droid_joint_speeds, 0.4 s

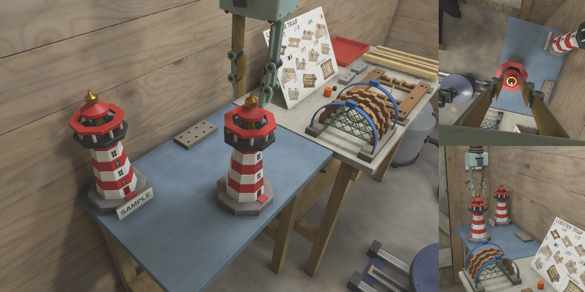R joints -40 43 78 0 59 125, 717 584 330, 0 0 -100, 99 10 0, 50. Torso joints 179. Camera 375 1061 664, 52 -57 -64, -74 -67 0

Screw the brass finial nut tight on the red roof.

[0.00, -0.24, 0.12, 0.00, 0.12, 0.00, 0.72, 0.000]
